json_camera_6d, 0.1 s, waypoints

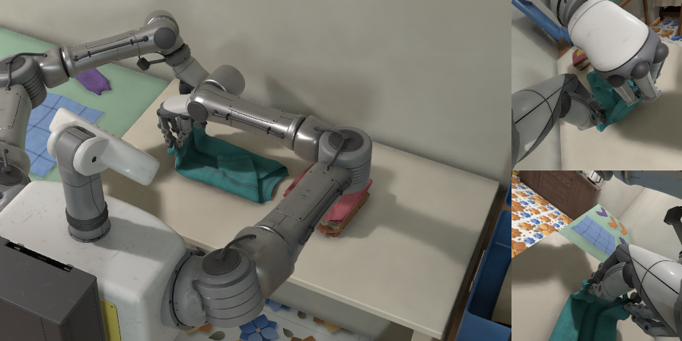R -189 -69 1986, -8 69 71, -88 -38 27, 0, tips 17 39 135, 26 55 136, 9 57 136, -11 52 131. L -142 -131 2051, -7 70 71, -88 -38 28, 0, tips 17 -40 135, 26 -54 136, 5 -54 135, -11 -51 132. Base. Camera 2219, 2 -72 -69
{"right": {"position": [-0.189, -0.069, 1.986], "rotation": [-0.463, 0.608, -0.645, -0.882, -0.385, 0.271], "gripper": 0.000, "thumb": [0.017, 0.039, 0.135], "index": [0.026, 0.055, 0.136], "middle": [0.009, 0.057, 0.136], "ring": [-0.011, 0.052, 0.131]}, "left": {"position": [-0.142, -0.131, 2.051], "rotation": [-0.460, 0.610, -0.645, -0.885, -0.376, 0.275], "gripper": 0.000, "thumb": [0.017, -0.040, 0.135], "index": [0.026, -0.054, 0.136], "middle": [0.005, -0.054, 0.135], "ring": [-0.011, -0.051, 0.132]}, "base": [0.000, 0.000, 0.000]}

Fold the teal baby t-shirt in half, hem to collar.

{"right": {"position": [-0.175, -0.074, 1.971], "rotation": [-0.462, 0.607, -0.647, -0.884, -0.371, 0.283], "gripper": 0.000, "thumb": [0.022, 0.079, 0.115], "index": [0.019, 0.032, 0.124], "middle": [0.006, 0.044, 0.129], "ring": [-0.011, 0.052, 0.131]}, "left": {"position": [-0.128, -0.137, 2.035], "rotation": [-0.462, 0.606, -0.647, -0.886, -0.357, 0.297], "gripper": 0.000, "thumb": [0.022, -0.080, 0.115], "index": [0.019, -0.032, 0.125], "middle": [0.006, -0.044, 0.129], "ring": [-0.011, -0.052, 0.132]}, "base": [0.000, 0.000, 0.000]}
